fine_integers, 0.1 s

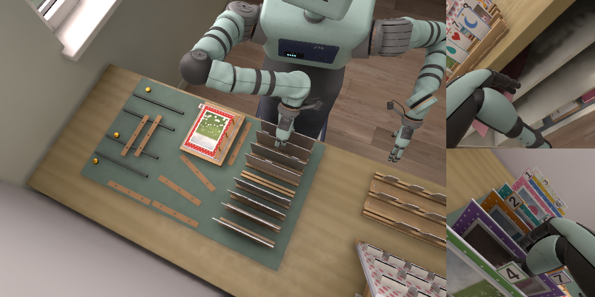R 435 -12 904, 2 0 -100, 98 -18 2, 0, tips 13 32 104, 17 45 105, 3 45 105. L 287 384 720, -1 0 -100, -100 0 1, 81, tips 13 10 103, 18 -89 104, 3 -90 105. Base. Camera 839 -5 1832, -34 -19 -92, -26 96 -10
43454,-1197,90378,23998,20055,160,38,1287,3194,10422,1743,4489,10510,302,4494,10545,28714,38373,72037,22175,-22161,-18,8060,1270,1032,10331,1783,-8904,10426,343,-8953,10525,0,0,0

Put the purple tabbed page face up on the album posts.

43486,-1178,90534,24003,20050,162,0,1385,4310,9978,1722,3860,10259,350,4065,10332,28710,38383,72031,22177,-22162,-32,8060,1270,1032,10331,1783,-8904,10426,343,-8953,10525,11,-1,0
